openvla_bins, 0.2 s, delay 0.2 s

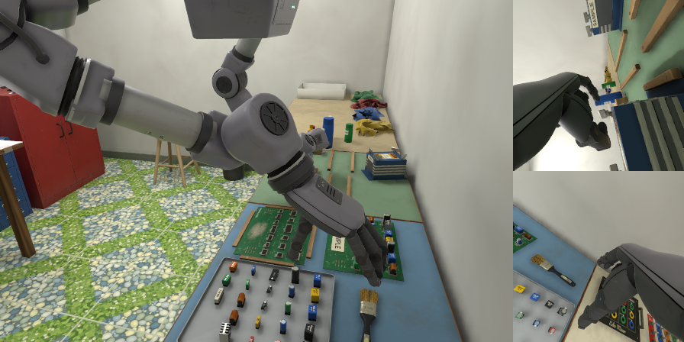R 111 128 494, 2 92 39, 96 9 -25, 96, tips 15 -12 123, 26 105 124, 5 106 125, -16 106 122, -40 102 103. L 213 -99 1314, -19 0 98, -94 30 -18, 26, tips 16 -18 109, 23 -74 110, 5 -43 74, -11 -40 66, -27 -37 60. Base. Camera 1316, -2 -92 -40

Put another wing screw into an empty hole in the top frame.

128 128 128 128 128 128 255 128 128 128 128 128 128 128 128 128 128 128 128 128 128 128 128 124 124 128 128 128 68 128 128 128 128 128 128 128 128 128 128 128 128 128 128 128 128 128 128
